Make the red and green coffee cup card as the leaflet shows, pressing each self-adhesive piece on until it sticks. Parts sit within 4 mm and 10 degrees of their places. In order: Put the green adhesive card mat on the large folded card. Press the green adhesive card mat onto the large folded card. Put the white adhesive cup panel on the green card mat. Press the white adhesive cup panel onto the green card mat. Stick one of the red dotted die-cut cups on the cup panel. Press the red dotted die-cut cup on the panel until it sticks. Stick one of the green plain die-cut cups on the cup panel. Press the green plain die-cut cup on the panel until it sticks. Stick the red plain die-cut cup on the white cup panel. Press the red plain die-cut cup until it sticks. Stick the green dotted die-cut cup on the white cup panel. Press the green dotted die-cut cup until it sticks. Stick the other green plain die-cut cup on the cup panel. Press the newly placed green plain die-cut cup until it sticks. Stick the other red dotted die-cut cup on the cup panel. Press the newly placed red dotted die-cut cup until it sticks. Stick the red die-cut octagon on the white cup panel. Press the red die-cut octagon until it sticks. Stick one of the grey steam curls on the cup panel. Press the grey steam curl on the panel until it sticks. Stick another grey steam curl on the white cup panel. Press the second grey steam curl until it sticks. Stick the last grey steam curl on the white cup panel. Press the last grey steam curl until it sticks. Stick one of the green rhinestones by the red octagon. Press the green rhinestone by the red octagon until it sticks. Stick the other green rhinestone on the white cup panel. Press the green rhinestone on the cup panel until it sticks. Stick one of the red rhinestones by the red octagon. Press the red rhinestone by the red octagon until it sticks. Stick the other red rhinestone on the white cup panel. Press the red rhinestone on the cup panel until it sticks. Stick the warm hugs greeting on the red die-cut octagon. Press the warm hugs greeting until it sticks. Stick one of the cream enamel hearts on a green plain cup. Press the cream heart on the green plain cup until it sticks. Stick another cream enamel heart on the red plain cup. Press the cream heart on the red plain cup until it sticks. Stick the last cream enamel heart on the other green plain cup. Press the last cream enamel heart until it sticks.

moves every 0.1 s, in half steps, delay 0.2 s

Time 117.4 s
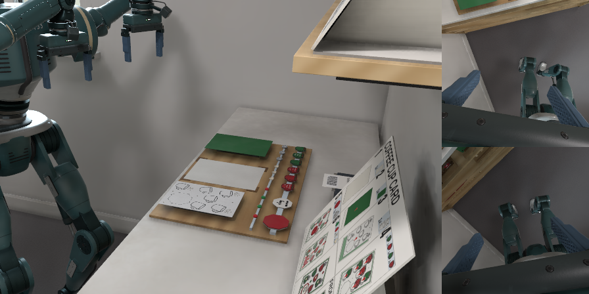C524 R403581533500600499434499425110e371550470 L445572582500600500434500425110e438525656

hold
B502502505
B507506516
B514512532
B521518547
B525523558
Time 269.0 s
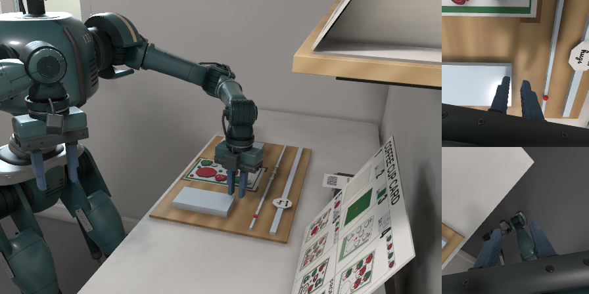C524 R432597423498600500422498437045e371565387 L518638491498600500590502456019e502584566

L534516460499482498500
L519512480
L508506491499496498500
hold
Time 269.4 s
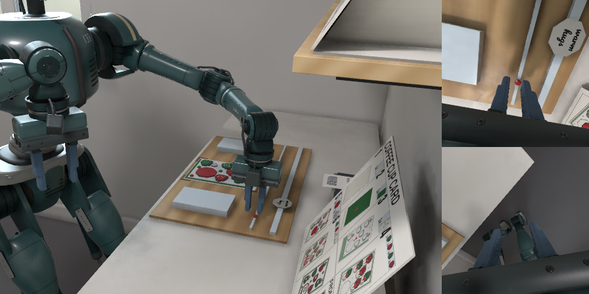C524 R432597423498600500422498437045e371565387 L527641479498600500596502472019e501583549

L502500499
hold
hold
L500510500
L500520500499502498497
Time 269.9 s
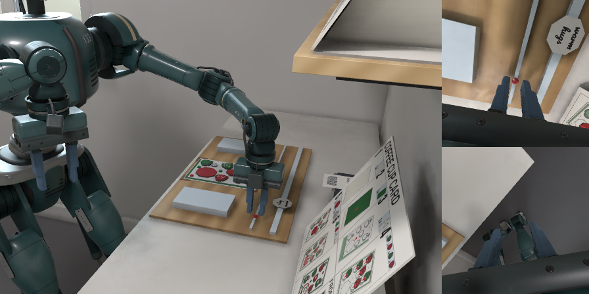C524 R432597423498600500422498437045e371565387 L527641478499600500596501473019e501583548

L500516500499502498507
hold
hold
L500500500500500500492
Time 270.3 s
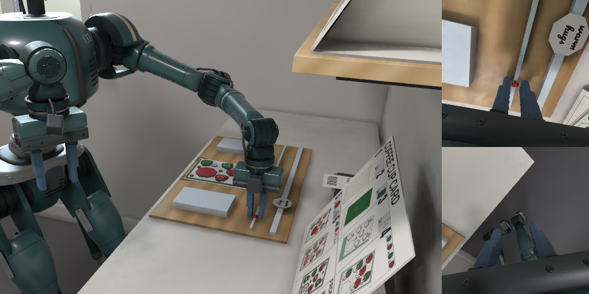C524 R432597423498600500422498437045e371565387 L528644478499600500596500472016e500585548

hold
hold
hold
hold
L500492500
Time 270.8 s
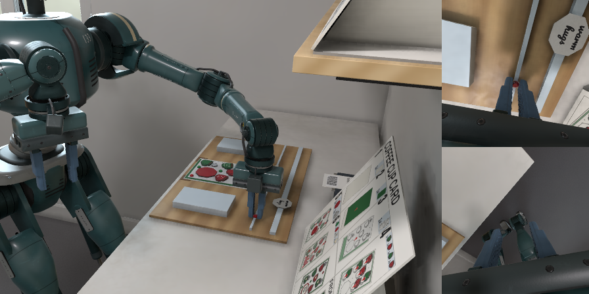C524 R432597423498600500422498437045e371565387 L528644478500600500596500472010e500585548

L499484504
L501478523
L502476547
L502480575
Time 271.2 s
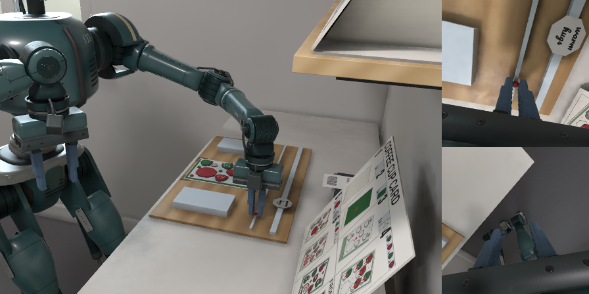C524 R432597423498600500422498437045e371565387 L527642479500600500596500472010e501584548

L500488596501498502500
L501494604
L503498606
L503502604
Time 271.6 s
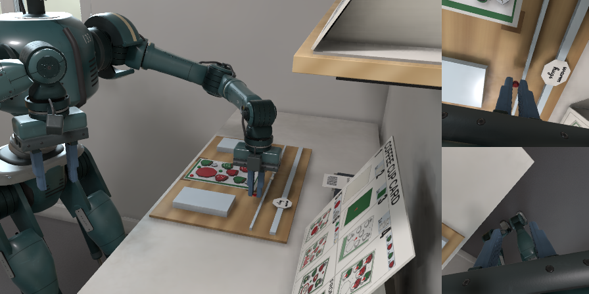C524 R432597423498600500422498437045e371565387 L528638497500600499596500472010e503583564

L501508604
L501512604
L501516598
L502520575
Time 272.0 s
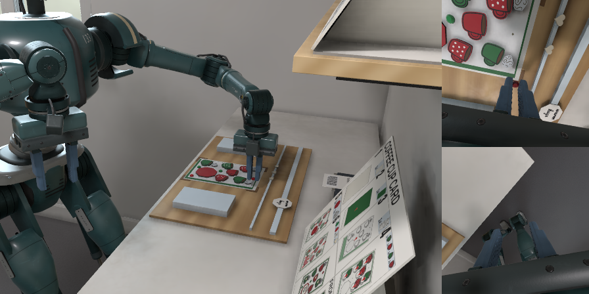C524 R432597423498600500422498437045e371565387 L528638520500600499596500472010e500581586

L501522546
L501516523
L501508510
hold
